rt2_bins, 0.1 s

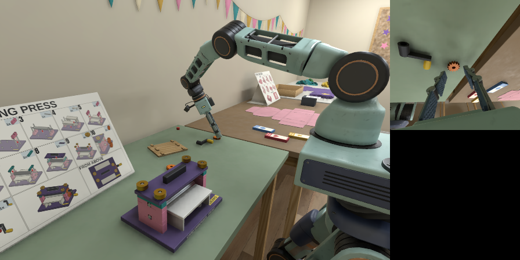R 533 -289 838, -41 -28 -87, 57 -82 0, 52. Base. Camera 43 638 1203, 53 -79 -33, -83 -56 3

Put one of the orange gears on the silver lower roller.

0 128 128 126 127 128 128 232 128 128 128
